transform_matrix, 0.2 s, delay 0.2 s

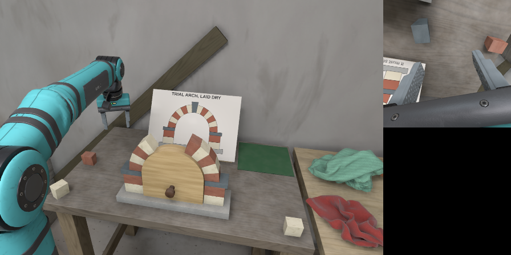R 629 -48 235, 11 2 -99, -19 98 0, 70. Base. Camera -253 -265 696, 88 -7 -48, -7 -100 2
matrix: -0.976 -0.186 0.113 0.629 -0.185 0.983 0.022 -0.048 -0.115 0.001 -0.993 0.235; gripper: 0.070
base: 0.000 0.000 0.000

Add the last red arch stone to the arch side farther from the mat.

matrix: -0.996 0.076 0.043 0.677 0.076 0.997 -0.002 0.051 -0.043 0.001 -0.999 0.171
